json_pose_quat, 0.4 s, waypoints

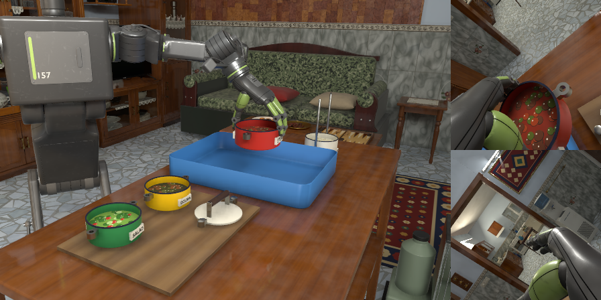R 467 -174 386, 19 97 14, 98 -20 7, 96, tips 15 -12 123, 21 106 124, 4 106 125, -13 107 122, -28 104 102. L 480 426 197, -7 6 -100, -78 -62 2, 96, tips 15 10 123, 22 -115 118, 4 -113 124, -12 -108 121, -28 -105 101. Base. Camera 1311 -52 459, -86 41 -32, 42 91 2
{"right": {"position": [0.467, -0.174, 0.386], "rotation": [0.460, -0.492, -0.436, -0.597], "gripper": 0.096, "thumb": [0.015, -0.012, 0.123], "index": [0.021, 0.106, 0.124], "middle": [0.004, 0.106, 0.125], "ring": [-0.013, 0.107, 0.122], "little": [-0.028, 0.104, 0.102]}, "left": {"position": [0.480, 0.426, 0.197], "rotation": [0.012, -0.900, 0.433, 0.043], "gripper": 0.096, "thumb": [0.015, 0.010, 0.123], "index": [0.022, -0.115, 0.118], "middle": [0.004, -0.113, 0.124], "ring": [-0.012, -0.108, 0.121], "little": [-0.028, -0.105, 0.101]}, "base": [0.000, 0.000, 0.000]}

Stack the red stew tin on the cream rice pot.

{"right": {"position": [0.467, -0.175, 0.386]}, "left": {"position": [0.430, 0.513, 0.224], "rotation": [0.010, -0.897, 0.441, 0.040], "gripper": 0.094, "thumb": [0.011, -0.017, 0.125], "index": [0.020, -0.094, 0.124], "middle": [0.005, -0.091, 0.126], "ring": [-0.012, -0.103, 0.122], "little": [-0.028, -0.106, 0.101]}}
